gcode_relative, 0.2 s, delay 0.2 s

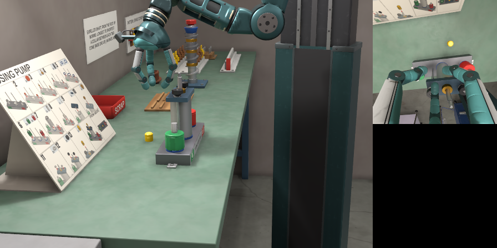R 299 -315 191, 0 0 -100, -96 28 0, 37, tips 0 -27 153, 23 13 153, -23 14 153. Base. Camera 1391 440 477, -82 -49 -29, -51 86 -3

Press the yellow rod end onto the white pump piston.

G91 G1 X-19.1 Y-19.4 Z-35.0 A0.2 B-0.3 C-6.5 S37.2
